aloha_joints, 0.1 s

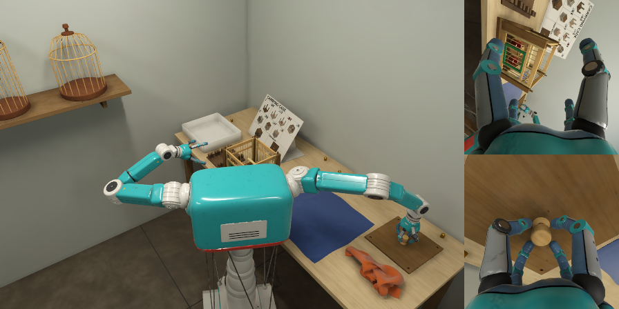R joints 86 143 -147 71 132 -53 -103, -88 -771 40, 1 1 -100, 91 42 1, 43, tips 0 -28 123, 27 0 123, 0 28 123, -28 0 123. L joints 36 69 -20 132 -95 44 66, 432 161 266, 46 -79 -41, 86 30 40, 126, tips 0 73 123, 73 0 123, 0 -73 123, -73 0 123. Torso joints 408. Base. Camera -1100 137 1353, 80 -8 -59, -12 -99 -2
[0.634, 1.208, -0.346, 2.307, -1.652, 0.770, 1.159, 1.00, 0.000, 0.073, 0.123, 0.073, 0.000, 0.123, 0.000, -0.073, 0.123, -0.073, 0.000, 0.123, 1.502, 2.488, -2.559, 1.246, 2.300, -0.919, -1.804, 0.34, 0.000, -0.028, 0.123, 0.027, 0.000, 0.123, 0.000, 0.028, 0.123, -0.028, 0.000, 0.123, 0.408, 0.000, 0.000, 0.000]

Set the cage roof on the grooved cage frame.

[0.635, 1.209, -0.346, 2.307, -1.652, 0.771, 1.160, 1.00, 0.000, 0.073, 0.123, 0.073, 0.000, 0.123, 0.000, -0.073, 0.123, -0.073, 0.000, 0.123, 1.522, 2.498, -2.556, 1.244, 2.273, -0.927, -1.791, 0.35, 0.000, -0.028, 0.123, 0.029, 0.000, 0.123, 0.000, 0.029, 0.123, -0.029, 0.000, 0.123, 0.408, 0.000, 0.000, 0.000]
